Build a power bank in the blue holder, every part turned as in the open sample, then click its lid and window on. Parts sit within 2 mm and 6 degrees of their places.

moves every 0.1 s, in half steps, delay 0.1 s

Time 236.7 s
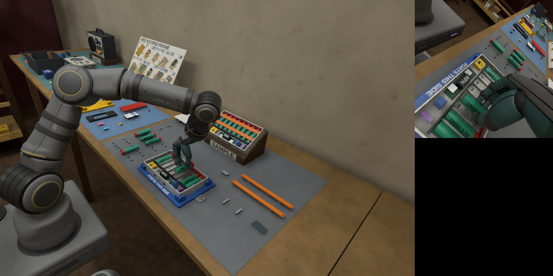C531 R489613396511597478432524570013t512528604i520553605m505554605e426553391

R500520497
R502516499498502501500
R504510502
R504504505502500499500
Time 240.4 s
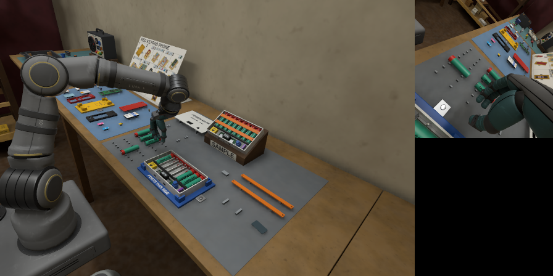C531 R463610433507599491432512573022t513522604i520556605m506556605e410547389

R429504605509500508500
R430508601509500508500
R437512590510500505500
R451516572510500505500e491512518
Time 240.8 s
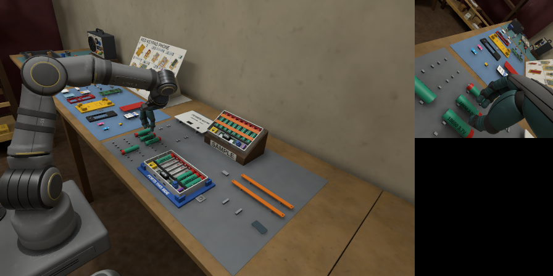C531 R450611452502600496432505573022t513522604i520556605m506556605e406549393

R468516548e498508513
R484510524
hold
R500500500
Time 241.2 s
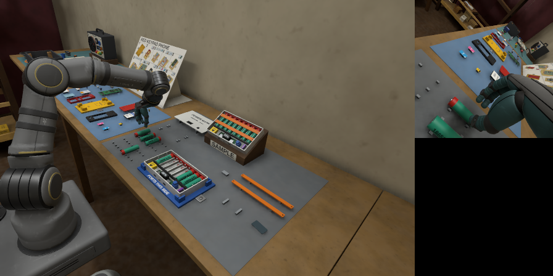C531 R443614462500600500431500573022t513522604i520556605m506556605e405550396

hold
hold
R499510496t500498500i500503500m500503500
R496522493
R495532491t500498500
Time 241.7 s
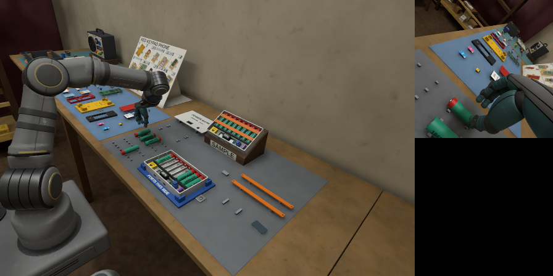C531 R443614462500600500432500573023t513522604i520557605m506557605e405550396

R496532493
R498530494
R499524498
R502520499
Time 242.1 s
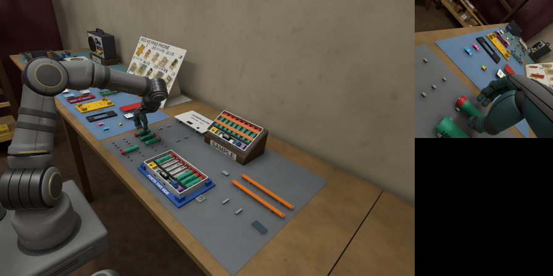C531 R442620461500600500432500573027t513520604i520559605m506559605e404551397

R503514500
hold
hold
hold
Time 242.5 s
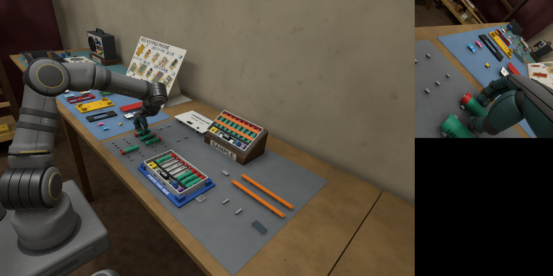C531 R442623461500600500431500573027t513520604i520559605m506559605e404551398

Rt500503500i500498500m500497500
Rt500506500i500493500m500491500
Ri500490500m500490500
Rt500505500i500496500m500494500
Rt500502500i500495500m500499500
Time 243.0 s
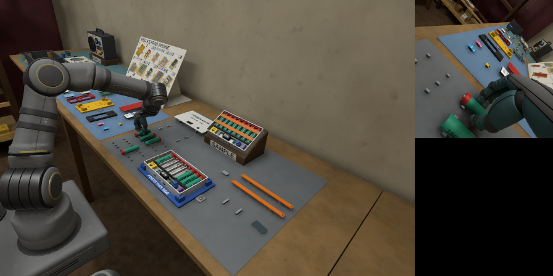C531 R442623461500600500431500573016t513524605i520552605m506552606e404551398

Rt500504499i500500499m499498499
Rt501508498i499498499m499496498
Rt501511496i499496498m499494497
Rt501510497
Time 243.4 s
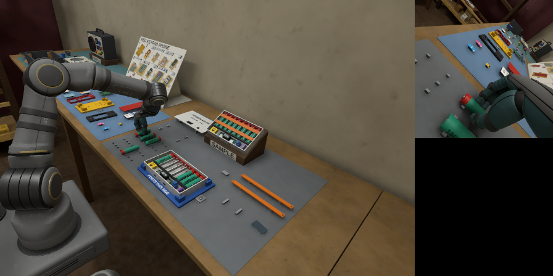C531 R442623461500600500431500573014t513525604i520552605m505552606e404551398

R502494499t501510497i499495499m500493498
R502488499
R502474496496506498500
R505464493493512495500t500510497
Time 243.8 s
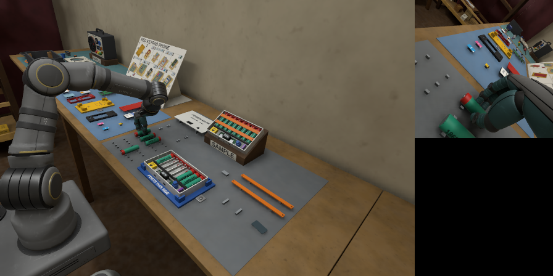C531 R442622461500600500432500573013t513526604i520552605m506551606e404551397

R508464488489524491500
R511474483487532488500
R514482480484538487500
R514488480483540489500
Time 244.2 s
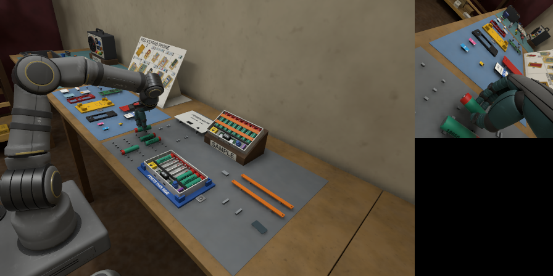C531 R443616458506599491446511583013t513526604i519552605m506551606e400548392

R516488481481540490500
R514492480481540490500e481494487
R516492479481540493500e484498493
R518492477481542493500
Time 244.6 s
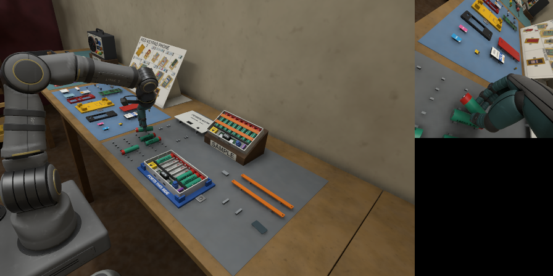C531 R446614455508598480466522591013t513526604i519552605m506551606e397547391

R519492479482542494500
R519494479482542494500
R519494479483542499500
R518496477483542499500
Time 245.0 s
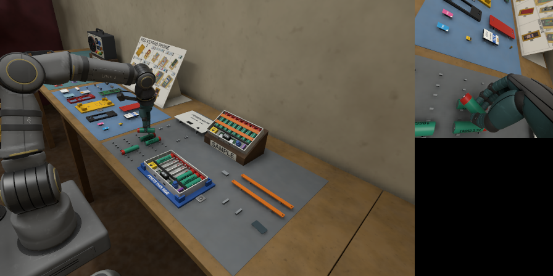C531 R449613451505594467491533594013t513526604i519552605m506551606e394548391

R520496478484542500500
R520496478486542499500
R520494478487544500500
R519494476487544500500
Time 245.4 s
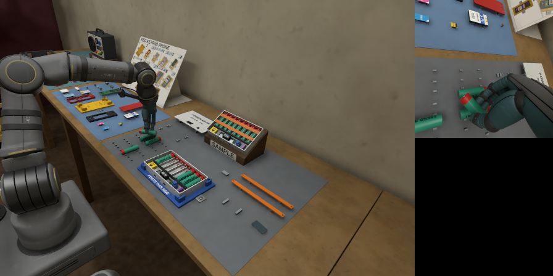C531 R452612447495591459516542590013t513526604i519552605m506551606e392550394

R521496475487544503500t499509498m499493497
R521496475490544503500
R522496473490544503500
R522496473493544504500
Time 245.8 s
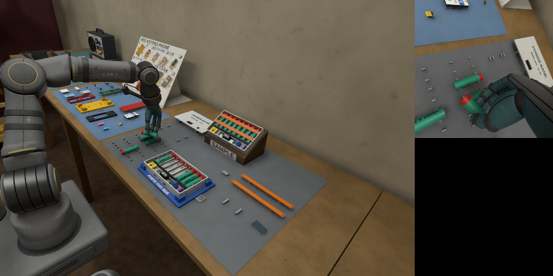C531 R455612442482588455538548579013t512525604i519551605m505551606e391553398

R522498473493544504500
R521498472494546502500
R519498473494546502500
R521496472496546501500
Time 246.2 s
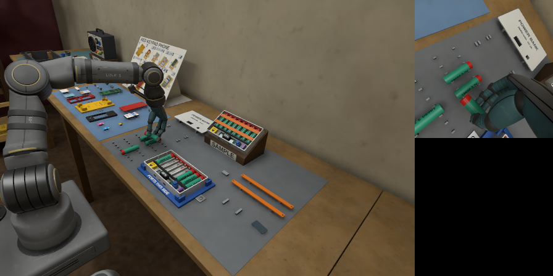C531 R458611437467585459559552561013t512525605i519551605m505551606e391555401

R521496472497544503500
R521496472498544501500
R520498470500544500500
R521498469499546498500
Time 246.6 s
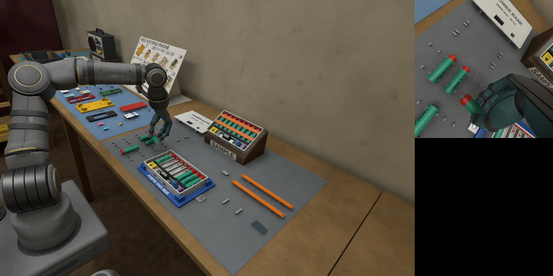C531 R461611433456584469573554542013t512525605i519551605m505551606e392556403

R521498469499546498500
R520498470499546498500
R518498472499544496500e496514514
R518498472500544494500e493516514
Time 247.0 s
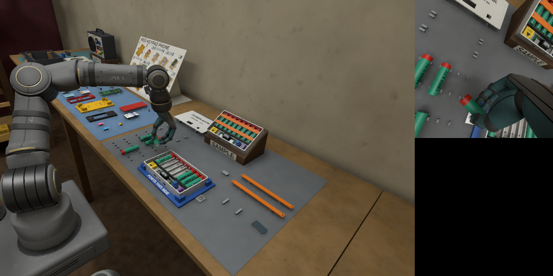C531 R464610428450585482583553519013t512525605i519551605m505551606e392558404

R518498472499544493500
R520498470499546493500
R517498470498546491500
R517498470498544491500
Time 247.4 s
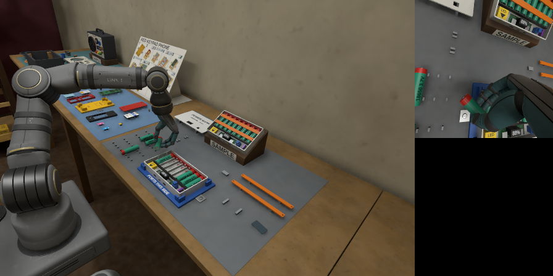C531 R467610423451587496587549495013t512525605i519551605m505551606e391560406

R516498473497544490500
R518500472497544490500
R516500473495544488500
R515500471494542487500e492528522
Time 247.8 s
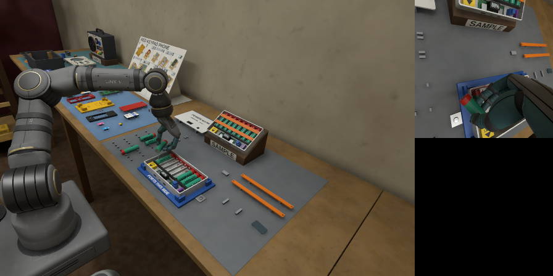C531 R470610419456590506586544473013t512525605i519551605m505551606e390563408

R515502471494542487500e494532524
R516502473491542486500t499510497i500496499m500494497
R515504474491542486500
R515504474488542486500
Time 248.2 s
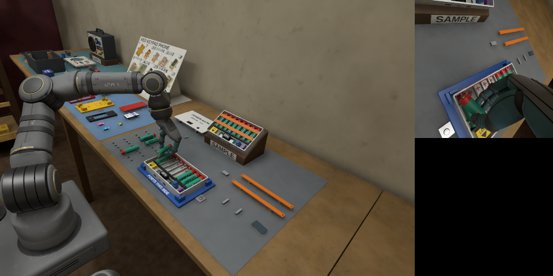C531 R473611415466593512579535450013t512525604i520551605m505551606e389568412

R513508476488540486500
R513512478488536489500
R510510487491524492500
hold
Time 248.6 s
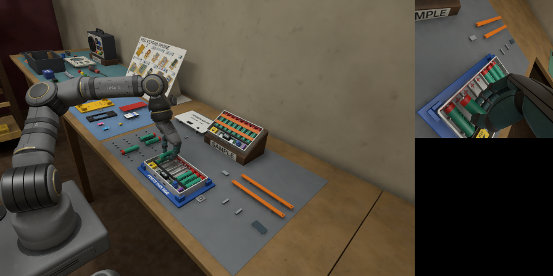C531 R475613410477597512566525429013t511525604i520551605m505551606e390574416

R503500497
hold
hold
R503508497503502500500
R506516498504502499500
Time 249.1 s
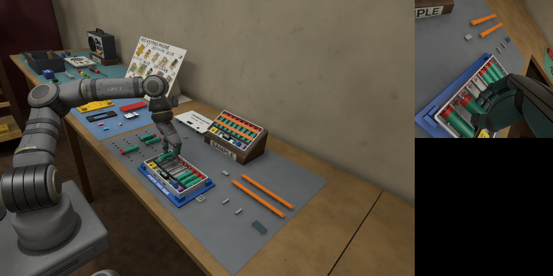C531 R476613410478597512565524428013t511525604i520551605m505551606e390575417

R506520498
R503516500502502499500t501510497
R504512502
R505506503502500499500
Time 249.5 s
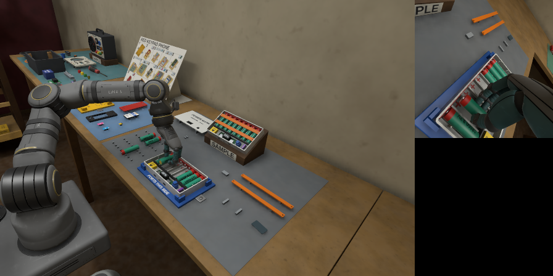C531 R476616410479597514565524428013t511525604i520551605m505551606e390575417

R504504502505500493500
R502504499509500489500e482506500
R499506498
R499508498506500495500
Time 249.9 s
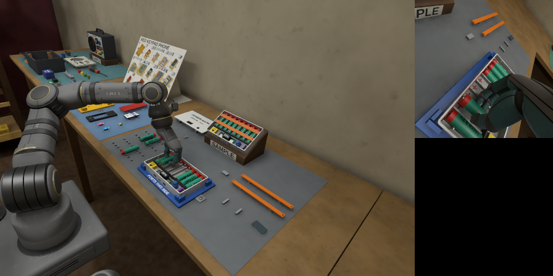C531 R476617410483597518566524429013t512525604i520551605m505551606e388576417

R499508498
R502506499
hold
hold
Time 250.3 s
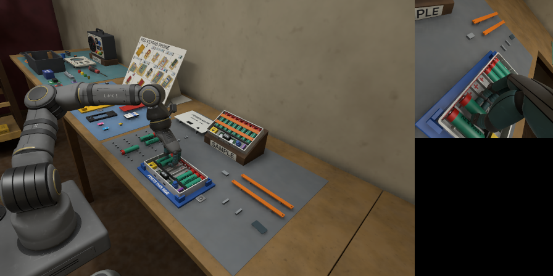C531 R476618410484597519566525429013t512525604i520551605m505551606e387577417

R502500499
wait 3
Rt501508498i499497499m500495498
Rt500503499i500499499m500498499
Rt500499500i500501500m500501500
Rt500499500i500502500
Rt500498500i500502500m500502500
